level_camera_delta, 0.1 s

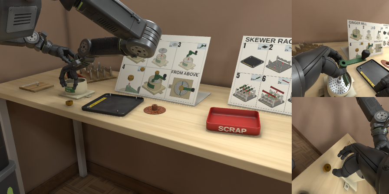R -330 328 1105, -13 99 6, -89 -14 43, 39, tips 12 14 104, 20 65 105, 5 65 105, -8 34 55, -18 33 50. L -347 258 1252, 61 67 -41, -57 2 -82, 17, tips 13 -25 104, 20 -55 105, 5 -54 104, -8 -36 47, -18 -35 42. Base. Camera 417, -1 33 94, 100 3 0

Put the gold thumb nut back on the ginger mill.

R500500500t500500500r500500499l500500500 L500507500500500500485t502485495i499508498m500507497r500500500l500500500 B500500500
